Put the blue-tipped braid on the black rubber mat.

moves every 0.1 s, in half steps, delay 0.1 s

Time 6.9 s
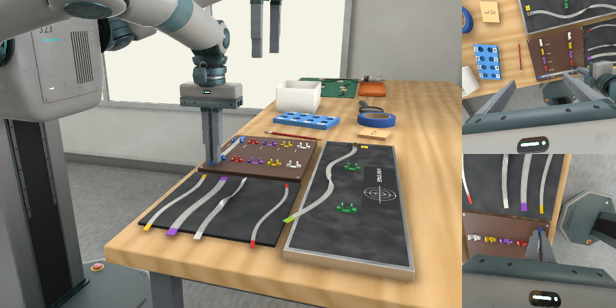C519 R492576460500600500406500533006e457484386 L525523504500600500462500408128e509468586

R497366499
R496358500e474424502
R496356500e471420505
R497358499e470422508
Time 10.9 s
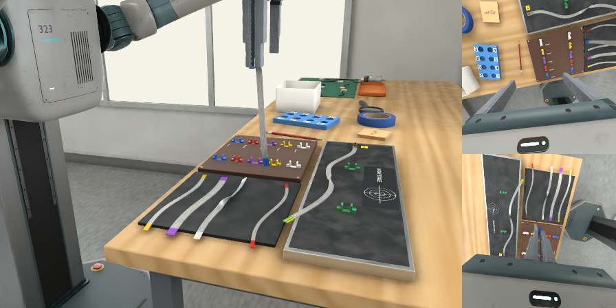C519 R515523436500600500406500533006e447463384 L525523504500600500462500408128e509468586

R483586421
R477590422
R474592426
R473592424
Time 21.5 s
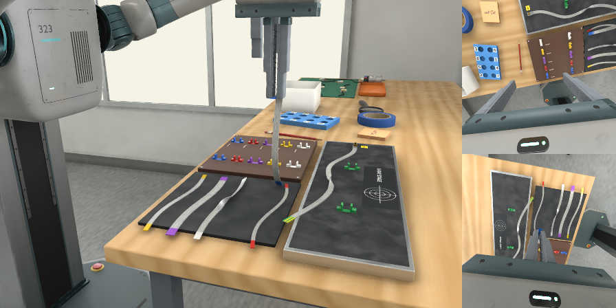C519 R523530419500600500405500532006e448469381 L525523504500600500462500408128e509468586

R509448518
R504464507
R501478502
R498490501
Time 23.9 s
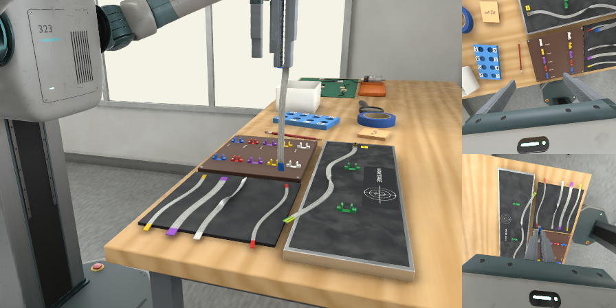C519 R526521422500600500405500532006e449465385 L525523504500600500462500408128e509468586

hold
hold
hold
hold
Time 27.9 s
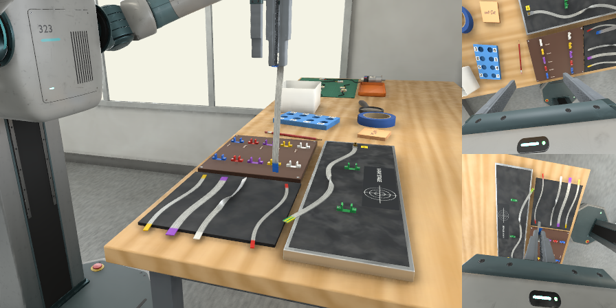C519 R524521428500600500405500532006e450464387 L525523504500600500462500408128e509468586

R471550492
R467572469
R465590448
R466596432e471550436
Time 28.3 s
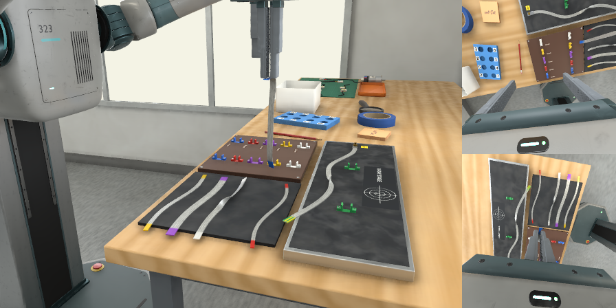C519 R520528429500600500405500532006e448467382 L525523504500600500462500408128e509468586

R466600423
R466600418
R465600417
R466598414
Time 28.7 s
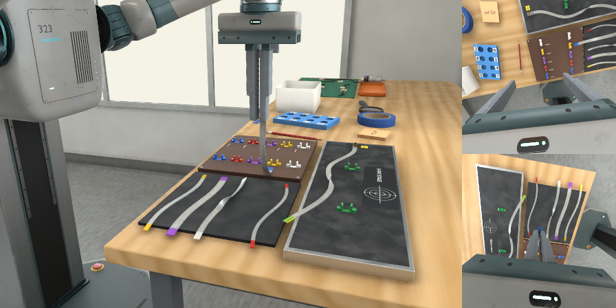C519 R514545416500600501405500532006e442476371 L525523503500600500462500408128e509468586

R465596412
R466596414
R465592417
R467588420e463546462
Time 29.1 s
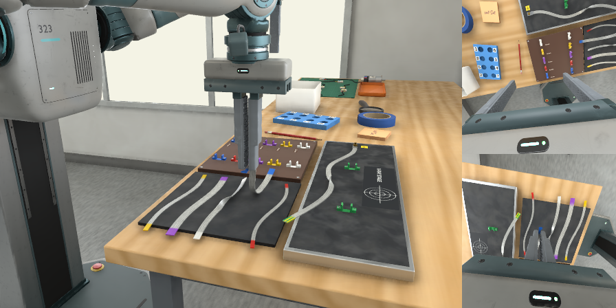C519 R508564400500600501405500532006e432488358 L525523503500600500462500408128e509468586

R473576431
R477562444
R482544460
R487530473
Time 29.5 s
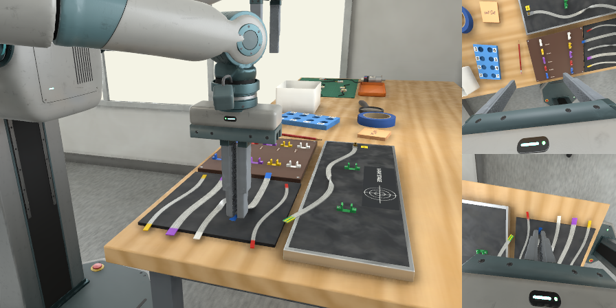C519 R504576390500600501405500532006e428493354 L525523503500600500462500408128e509468586

R493516486
R497506495
hold
hold
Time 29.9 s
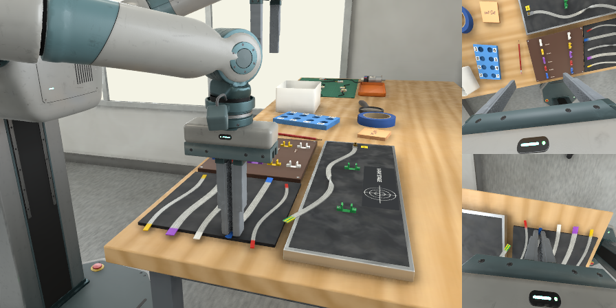C519 R503580386500600501405500532006e426495353 L525523503500600500462500408128e509468586

hold
hold
hold
R499496503
hold
hold
R499498503
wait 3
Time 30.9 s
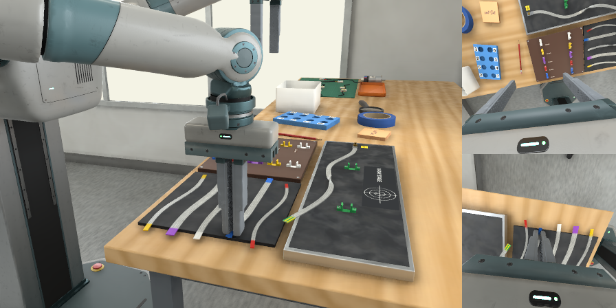C519 R503580386500600501405500532006e426495353 L525523503500600500462500408128e509468586

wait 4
R498498501500500500516
hold
hold
hold
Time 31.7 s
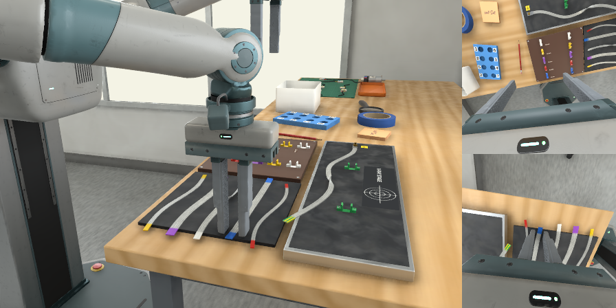C519 R503580386500600501405500532022e426495353 L525523503500600500462500408128e509468586

R498492501499500498504
R498480501
R498458501500500500514
R498426501
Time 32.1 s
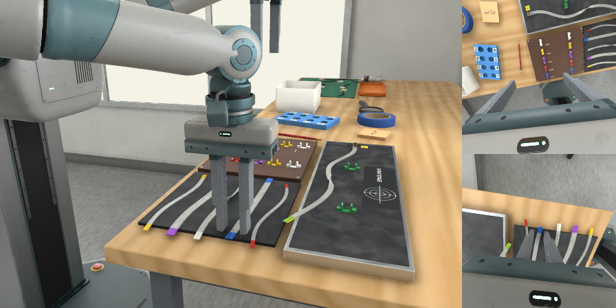C519 R503577386501600500405501532040e426494353 L525523503500600500462500408128e509468586

R498398501500500500514
R498378501
R496378502500500500506e496440511
R496398500
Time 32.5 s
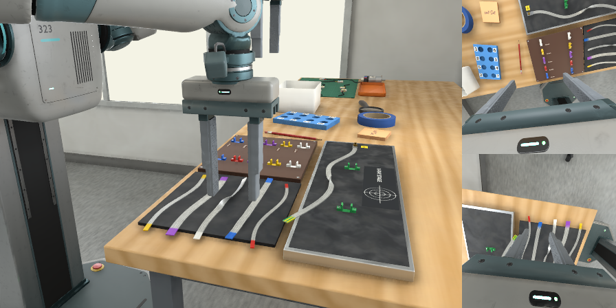C519 R503562386501600500405501532060e424488353 L525523503500600500462500408128e509468586

R496426502
R498460501
hold
hold
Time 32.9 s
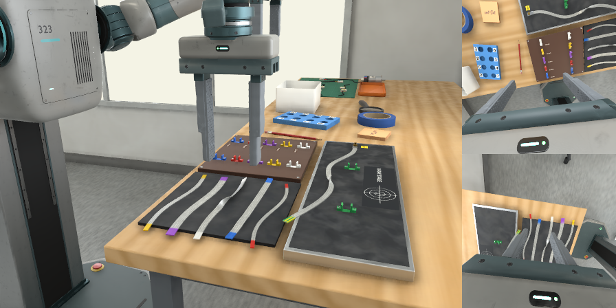C519 R503550386501600501405500532060e423480354 L525523503500600500462500408128e509468586

hold
hold
hold
R498498501
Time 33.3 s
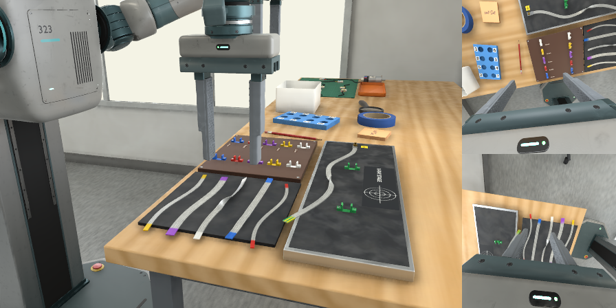C519 R503550386500600501405500532060e423480354 L525523503500600500462500408128e509468586

hold
hold
hold
hold
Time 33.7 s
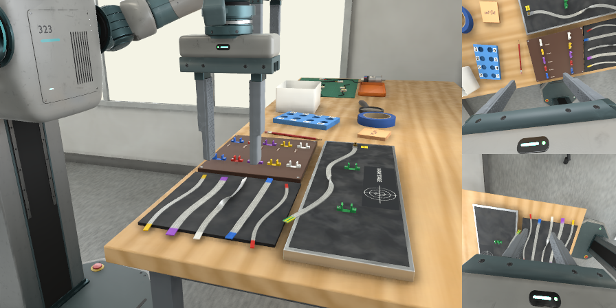C519 R503550386500600501405500532060e423480354 L525523503500600500462500408128e509468586

done
